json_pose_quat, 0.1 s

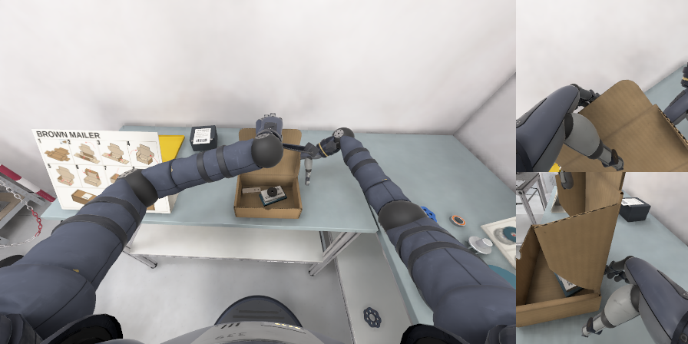R 587 -134 913, -43 25 -87, 50 87 0, 91, tips 15 -6 125, 21 100 126, 4 100 125, -13 101 121, -28 100 104. L 602 -41 1089, 50 -4 -87, -86 7 -50, 96, tips 15 12 123, 21 -104 125, 4 -106 126, -13 -107 121, -28 -104 102. Base. Head 1 49. Camera 128 2 1468, 65 2 -76, 2 -100 0
{"right": {"position": [0.587, -0.134, 0.913], "rotation": [0.250, -0.250, -0.933, -0.066], "gripper": 0.091, "thumb": [0.015, -0.006, 0.125], "index": [0.021, 0.100, 0.126], "middle": [0.004, 0.100, 0.125], "ring": [-0.013, 0.101, 0.121], "little": [-0.028, 0.100, 0.104]}, "left": {"position": [0.602, -0.041, 1.089], "rotation": [0.175, -0.653, 0.712, -0.191], "gripper": 0.096, "thumb": [0.015, 0.012, 0.123], "index": [0.021, -0.104, 0.125], "middle": [0.004, -0.106, 0.126], "ring": [-0.013, -0.107, 0.121], "little": [-0.028, -0.104, 0.102]}, "base": [0.000, 0.000, 0.000], "head": [0.024, 0.857]}

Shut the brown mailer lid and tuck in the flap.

{"right": {"position": [0.577, -0.132, 0.912], "gripper": 0.092, "thumb": [0.015, -0.007, 0.124], "little": [-0.028, 0.101, 0.105]}, "left": {"position": [0.595, -0.041, 1.072], "rotation": [0.183, -0.647, 0.711, -0.203], "index": [0.021, -0.105, 0.125]}}
